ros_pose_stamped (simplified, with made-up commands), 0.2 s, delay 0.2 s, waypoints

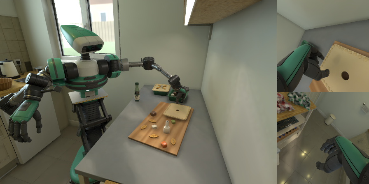R 520 -349 177, 0 -1 -100, 78 -63 0, 40, tips 15 19 124, 21 74 125, 4 74 126, -12 75 122, -27 77 109. L 490 557 79, -15 1 -99, 4 -100 -1, 22, tips 15 -21 124, 15 -72 126, 6 -43 74, -10 -40 66, -21 -39 60. Base. Camera 1139 -246 540, -78 51 -36, 55 84 0
right_pose: {position: {x: 0.5204, y: -0.3488, z: 0.1769}, orientation: {x: 0.903, y: 0.430, z: -0.001, w: 0.003}}
right_gripper: {position: 0.0396}
right_thumb: {thumb_x: 0.0152, thumb_y: 0.0195, thumb_z: 0.1242}
right_index: {index_x: 0.0210, index_y: 0.0739, index_z: 0.1252}
right_middle: {middle_x: 0.0042, middle_y: 0.0742, middle_z: 0.1257}
right_ring: {ring_x: -0.0123, ring_y: 0.0749, ring_z: 0.1215}
right_little: {little_x: -0.0273, little_y: 0.0773, little_z: 0.1093}
left_pose: {position: {x: 0.4897, y: 0.5571, z: 0.0786}, orientation: {x: -0.997, y: -0.023, z: 0.075, w: 0.005}}
left_gripper: {position: 0.0217}
left_thumb: {thumb_x: 0.0148, thumb_y: -0.0211, thumb_z: 0.1244}
left_index: {index_x: 0.0153, index_y: -0.0724, index_z: 0.1258}
left_middle: {middle_x: 0.0063, middle_y: -0.0431, middle_z: 0.0737}
left_ring: {ring_x: -0.0096, ring_y: -0.0398, ring_z: 0.0659}
left_little: {little_x: -0.0213, little_y: -0.0391, little_z: 0.0596}
base: {forward: 0.0000, left: 0.0000, turn_left: 0.000}

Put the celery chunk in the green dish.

right_pose: {position: {x: 0.5202, y: -0.3486, z: 0.1773}, orientation: {x: 0.903, y: 0.430, z: -0.001, w: 0.003}}
right_gripper: {position: 0.0399}
right_thumb: {thumb_x: 0.0147, thumb_y: 0.0188, thumb_z: 0.1244}
right_index: {index_x: 0.0209, index_y: 0.0743, index_z: 0.1260}
right_middle: {middle_x: 0.0042, middle_y: 0.0741, middle_z: 0.1257}
right_ring: {ring_x: -0.0124, ring_y: 0.0752, ring_z: 0.1215}
right_little: {little_x: -0.0276, little_y: 0.0773, little_z: 0.1093}
left_pose: {position: {x: 0.5409, y: 0.4793, z: 0.0776}, orientation: {x: -0.989, y: 0.096, z: 0.109, w: 0.016}}
left_thumb: {thumb_x: 0.0146, thumb_y: -0.0211, thumb_z: 0.1244}
left_index: {index_x: 0.0151, index_y: -0.0726, index_z: 0.1258}
left_middle: {middle_x: 0.0063, middle_y: -0.0438, middle_z: 0.0732}
left_ring: {ring_x: -0.0096, ring_y: -0.0395, ring_z: 0.0654}
left_little: {little_x: -0.0210, little_y: -0.0392, little_z: 0.0589}
base: {forward: 0.0000, left: 0.0000, turn_left: -0.001}
